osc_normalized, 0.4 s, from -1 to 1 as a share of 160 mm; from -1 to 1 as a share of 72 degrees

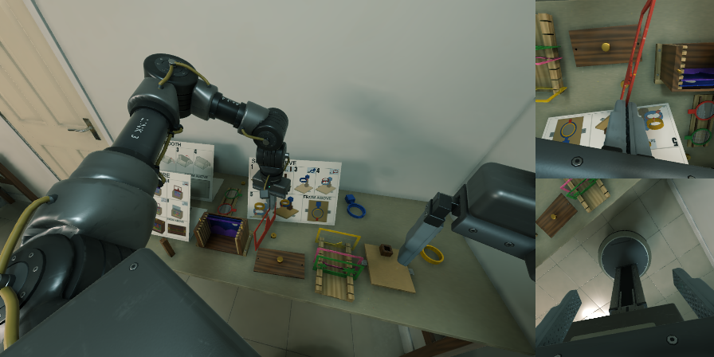R 309 -73 567, 0 0 -100, 0 -100 0, 110. L 497 305 276, 1 0 -100, -15 99 0, 1. Base. Head 36 40. Camera 119 50 779, 62 44 -65, 58 -81 0

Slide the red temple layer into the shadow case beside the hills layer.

[0.000, 0.002, 0.000, 0.000, 0.000, 0.000, -1.00, -0.219, 0.511, 0.015, 0.001, 0.000, -0.563, 1.00, 0.000, 0.000, 0.000, 0.000, 0.000]
